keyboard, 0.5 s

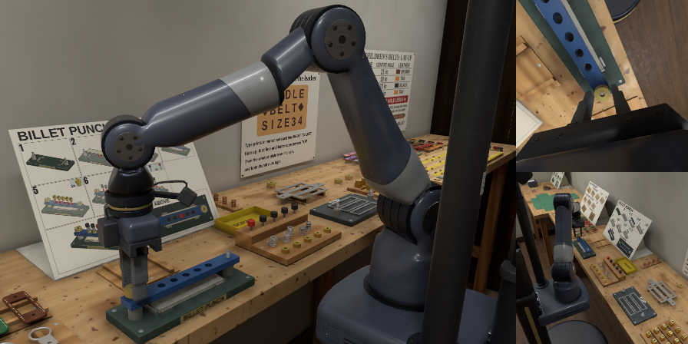R -180 343 597, 0 100 -1, 59 -1 -81, 35. Base. Camera 413, 1 26 97, 100 -3 0

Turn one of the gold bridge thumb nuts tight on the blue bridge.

> q60
